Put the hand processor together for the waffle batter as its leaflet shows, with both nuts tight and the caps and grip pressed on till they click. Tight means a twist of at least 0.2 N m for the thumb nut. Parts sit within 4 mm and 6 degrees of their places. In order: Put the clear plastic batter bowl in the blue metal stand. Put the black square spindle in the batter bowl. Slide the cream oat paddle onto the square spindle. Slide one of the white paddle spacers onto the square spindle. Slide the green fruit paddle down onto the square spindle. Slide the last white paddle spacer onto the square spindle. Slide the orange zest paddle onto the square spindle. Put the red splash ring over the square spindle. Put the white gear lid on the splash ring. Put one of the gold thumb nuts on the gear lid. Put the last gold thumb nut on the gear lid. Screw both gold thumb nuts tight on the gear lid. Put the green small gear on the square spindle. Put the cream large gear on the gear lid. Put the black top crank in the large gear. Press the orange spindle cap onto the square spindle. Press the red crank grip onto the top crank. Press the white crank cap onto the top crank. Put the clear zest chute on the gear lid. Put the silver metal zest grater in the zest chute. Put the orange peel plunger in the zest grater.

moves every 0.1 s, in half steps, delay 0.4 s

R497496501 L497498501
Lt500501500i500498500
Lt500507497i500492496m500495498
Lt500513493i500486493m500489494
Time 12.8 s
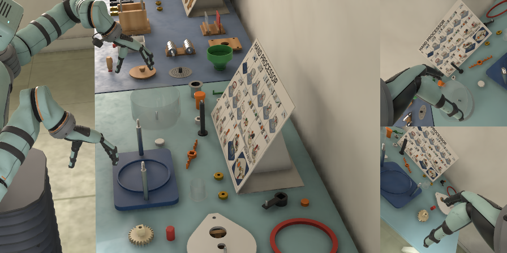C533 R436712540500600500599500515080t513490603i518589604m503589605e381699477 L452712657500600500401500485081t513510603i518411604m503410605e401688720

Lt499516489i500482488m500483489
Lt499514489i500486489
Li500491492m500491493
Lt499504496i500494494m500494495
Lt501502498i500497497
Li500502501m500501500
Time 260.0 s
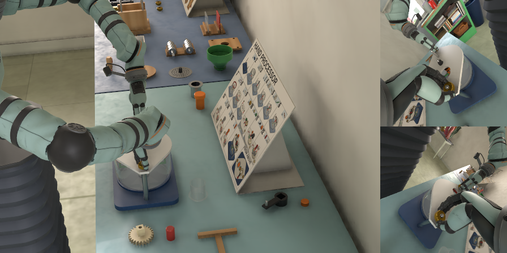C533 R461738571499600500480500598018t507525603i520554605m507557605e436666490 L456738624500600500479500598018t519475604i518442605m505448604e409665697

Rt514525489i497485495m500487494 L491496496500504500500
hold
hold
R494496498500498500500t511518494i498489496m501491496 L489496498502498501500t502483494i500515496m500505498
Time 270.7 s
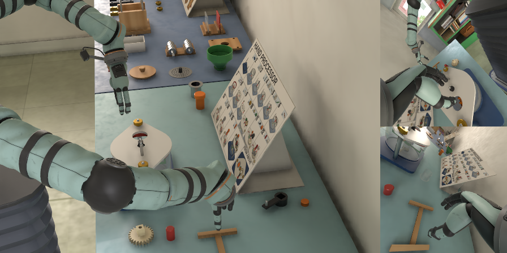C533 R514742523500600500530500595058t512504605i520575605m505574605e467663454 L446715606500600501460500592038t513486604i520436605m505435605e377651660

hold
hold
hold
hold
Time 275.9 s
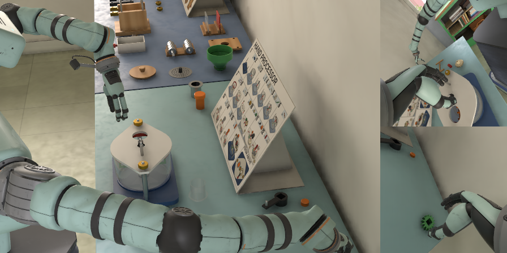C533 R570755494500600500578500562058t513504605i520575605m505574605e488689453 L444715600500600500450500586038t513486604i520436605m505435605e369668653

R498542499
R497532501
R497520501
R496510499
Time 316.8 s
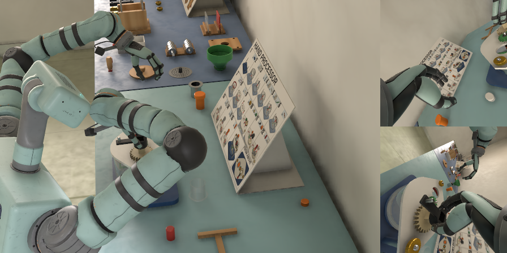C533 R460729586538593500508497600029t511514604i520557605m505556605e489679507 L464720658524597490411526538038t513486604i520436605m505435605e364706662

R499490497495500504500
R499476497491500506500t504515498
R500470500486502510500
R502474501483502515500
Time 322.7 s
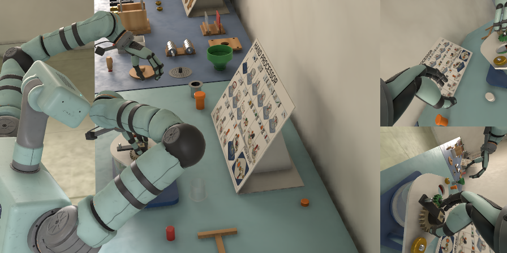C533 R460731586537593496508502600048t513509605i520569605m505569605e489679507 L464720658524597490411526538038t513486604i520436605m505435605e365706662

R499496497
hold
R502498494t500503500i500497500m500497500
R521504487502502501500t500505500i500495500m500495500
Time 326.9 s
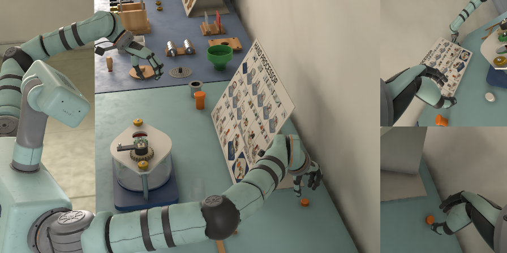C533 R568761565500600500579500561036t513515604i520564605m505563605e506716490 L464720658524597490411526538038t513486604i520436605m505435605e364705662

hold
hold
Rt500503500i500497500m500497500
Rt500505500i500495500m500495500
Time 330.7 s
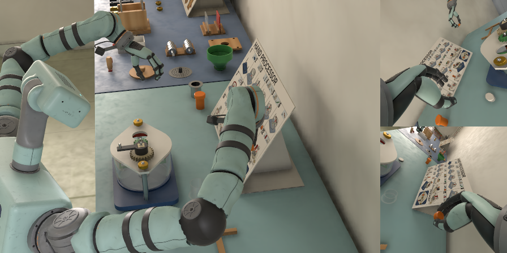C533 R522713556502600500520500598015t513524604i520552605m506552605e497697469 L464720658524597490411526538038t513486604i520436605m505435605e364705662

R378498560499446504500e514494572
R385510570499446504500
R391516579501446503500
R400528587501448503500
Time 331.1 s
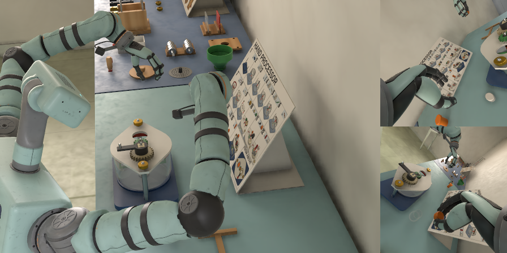C533 R494709564502600500479500598015t513524604i520552605m506552605e497693475 L464720658524597490411526538038t513486604i520436605m505435605e364705662

R411538589501450503500
R428550584502454501500
R447558571502460501500e489538594
R467556545502476501500e495540557
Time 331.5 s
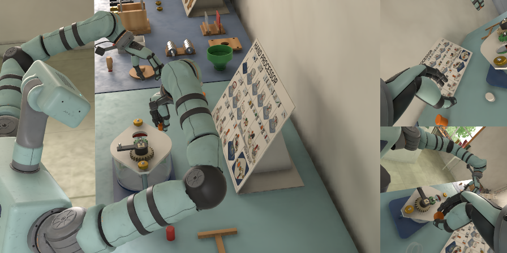C533 R471713581501600499443501582015t513524604i520552605m506552605e499694497 L464720658524597490411526538038t513486604i520436605m505435605e365705662

R484544520503490502500e501534530
R494524506e503522514
R500506500
hold
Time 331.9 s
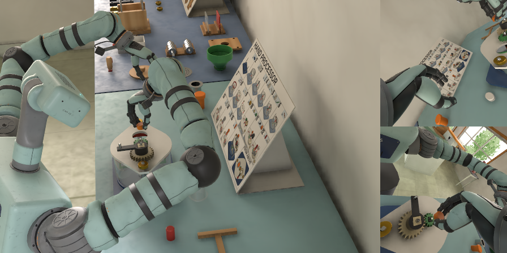C533 R459724596500600499422501563015t513524604i520552605m506552605e497701517 L464720658524597490411526538038t513486604i520436605m505435605e364705662

hold
hold
hold
R499498494
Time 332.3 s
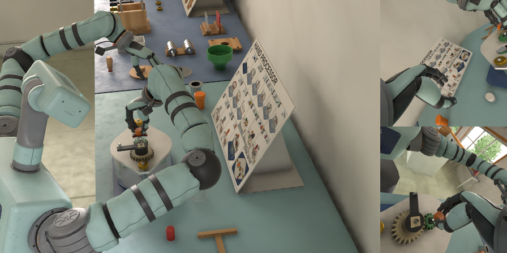C533 R458728597499600500421500561015t513524604i520552605m506552605e498703518 L464720658524597490411526538038t513486604i520436605m505435605e364705662

R500498493
hold
R499498497
R499498497
hold
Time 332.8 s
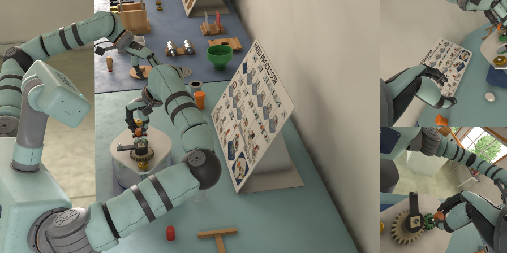C533 R458728597499600500421499561015t513524604i520552605m506552605e498704518 L464720658524597490411526538038t513486604i520436605m505435605e364705662

R501502498499500502500
R502514501498500511500
R502518501497500512500
R501514498t502510498i499494498
R499508497
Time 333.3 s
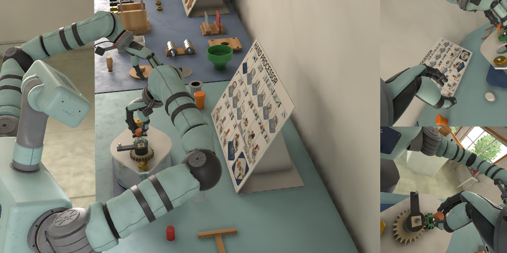C533 R458729597499600500421499561015t513524604i520552605m506552605e498704518 L463720658524597490411526538038t513486604i520436605m505435605e364705662

R498506496
R498506496
R499506497
R499504497
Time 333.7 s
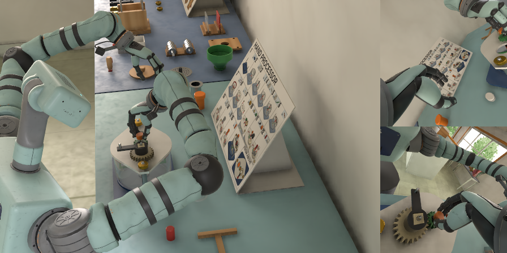C533 R459732598493600498421496561015t514524604i520552605m506552605e499708518 L464720658524597490411526538038t513486604i520436605m505435605e364705662

hold
R499498497
hold
hold
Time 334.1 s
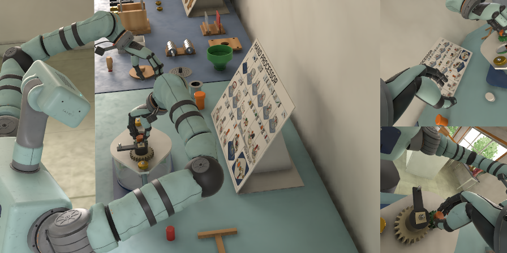C533 R459734598493600498421496562015t514524604i520552605m506551605e499709518 L464720658524597490411526538038t513486604i520436605m505435605e364705662

R499498497t500516495i499492497m499493497
R498500499t501520493i498490496m499492496
R498502499498500499500i498489496m499491496
R499502497
R499504497
R499506497
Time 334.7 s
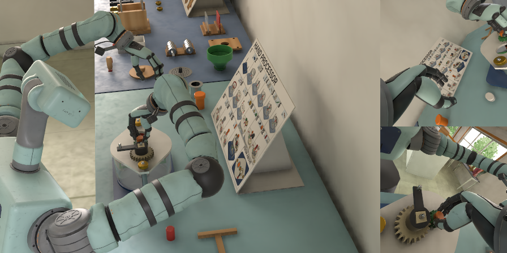C533 R459734598493600498421496561015t514524604i520552605m505551605e499709518 L464720658524597490411526538038t513486604i520436605m505435605e364705662

R499508497
R499508497
R499510497
hold
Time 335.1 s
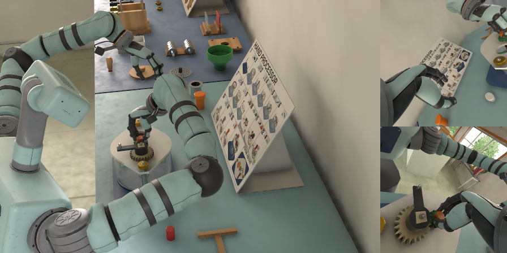C533 R459735598494600497421497562014t514525604i520551605m505551605e499709518 L463720658524597490411526538038t513486604i520436605m505435605e364705662

R501510498
hold
R499506497
R499502497
R501500498
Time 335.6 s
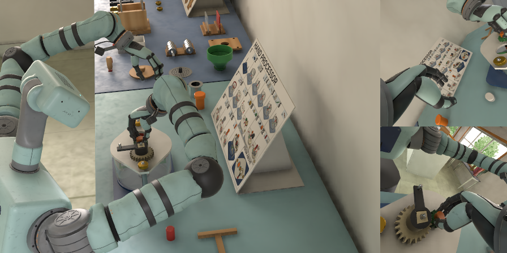C533 R459735598494600497421497562013t514525604i520551605m505551605e499709518 L463720658524597490411526538038t513486604i520436605m505435605e365705662

R499496497
hold
Rt500519494
hold
hold
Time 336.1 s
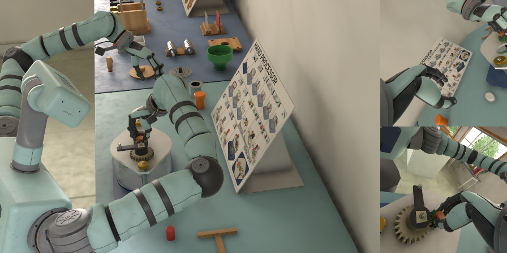C533 R459735598494600497421497561014t514525604i520552605m505551605e499709518 L464720658524597490411526538038t513486604i520436605m505435605e365706662

Rt500510497i499495498m500496498
Rt501500500i500501500m500499500
Rt500499500m500501500
Rt500499500i500501500m500502500
Rt500499500i500502500m500502500
Rt500498500i500503500m500503500
Rt500494500i500506500m500507500
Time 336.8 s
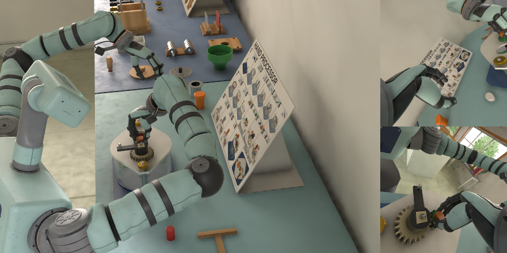C533 R459735598494600497421497562018t514523605i520553605m504553605e499709518 L463720658524597490411526538038t513486604i520436605m505435605e364705662

Rt499495500
R499496497t499497500i500504500m501504500
hold
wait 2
R499484497t500501500
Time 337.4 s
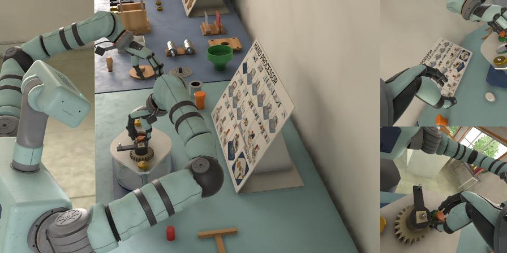C533 R459735598494600497421497562029t513518605i520560605m505560605e499709518 L464720658524597490411526538038t513486604i520436605m505435605e364705662

R499464497
R499452497
R498446496
R498454496
hold
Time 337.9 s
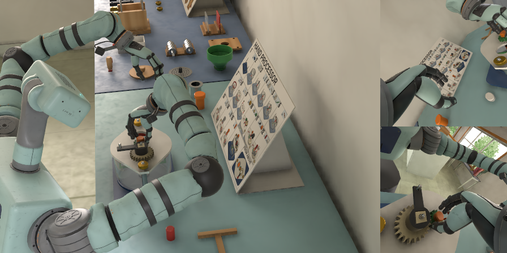C533 R459733598494600497421497561030t513518605i520560605m505560605e499707519 L464720658524597490411526538038t513486604i520436605m505435605e364705662

R499494497
hold
hold
R506478487t500494500i500506500m500506500
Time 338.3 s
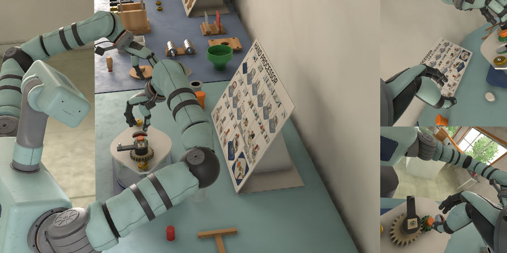C533 R458723598494600497421497561029t513518605i520560605m505560605e497703519 L463720658524597490411526538038t513486604i520436605m505435605e364705662

R516460472m500507500
R535460444m500505500e515504460
R556470417e525512435
R570486400500504500500e527516410
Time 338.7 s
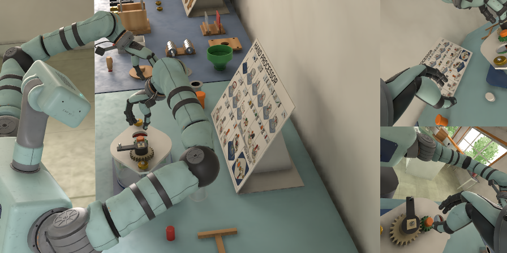C533 R459723597494600497421497561030t513518605i520561605m505560605e497702519 L464720658524597490411526538038t513486604i520436605m505435605e364705662

R574504391500508500500e528538405
R573528392499516497500e523554395
R568550399499524494500
R558574411500528493500
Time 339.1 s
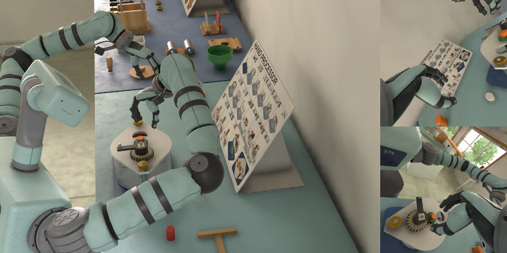C533 R468716584494600498422497562041t513513605i520566605m505566605e502703504 L463720658524597490411526538038t513486604i520436605m505435605e365705662

R548594426500528493500
R532602449499522494500
R517598471498516496500
R507576486498510499500
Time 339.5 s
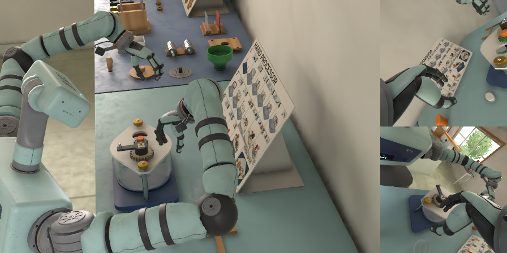C533 R484724562497600500432498573041t513512605i520566605m506566605e504714478 L464720658524597490411526538038t513486604i520436605m505435605e364706662

R502552494498506499500
R498526499
hold
hold
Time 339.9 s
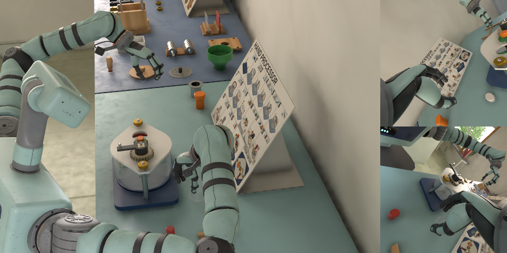C533 R491746552500600500444500583041t513512605i520566605m506566605e502723464 L464720658524597490411526538038t513486604i520436605m505435605e364706662

hold
hold
hold
hold
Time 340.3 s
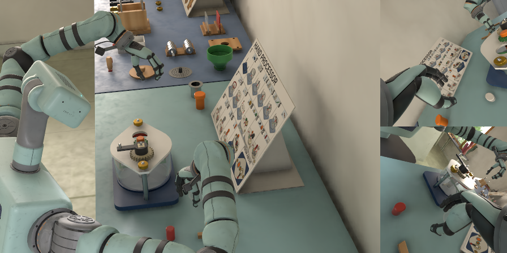C533 R491751552501600500445501584041t513512605i520566605m506566605e502724464 L464720658524597490411526538038t513486604i520436605m505435605e364706662

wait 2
R498498499 L498498499
R498500499e499498504 L498500499e504498501
Re498494503 Le503492499
R498498499e496492502 Le504486498
R498500499e493492503 Le504484498
Re492488502 Le502478497
Re490484500 L498500499e501474496
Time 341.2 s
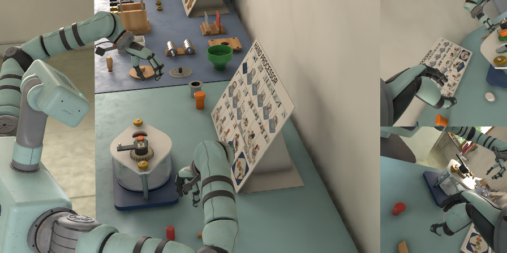C533 R491751552501600500445501584041t513512605i520566605m506566605e501723463 L464720658524597490411526538038t513486604i520436605m505435605e364704662

Re489484502 Le503474495
Re487482501 Le503470495
Re486482503 Le503470495
Re486482503 Le504470493
